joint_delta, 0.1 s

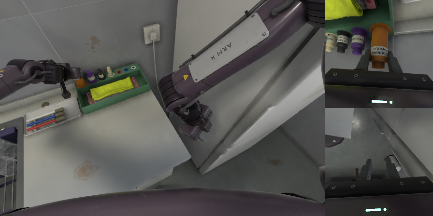R joints 121 3 -139 116 -64 20 -41, 363 -171 128, -8 -47 -88, 75 -61 26, 32. L joints 71 58 -87 76 -31 -21 102, 703 391 124, 70 7 -71, -10 100 1, 39. Torso joints 759. Base. Camera 128 -1 658, 56 -3 -83, -5 -100 0

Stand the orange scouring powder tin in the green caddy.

L495498499499507499498492 B500500500
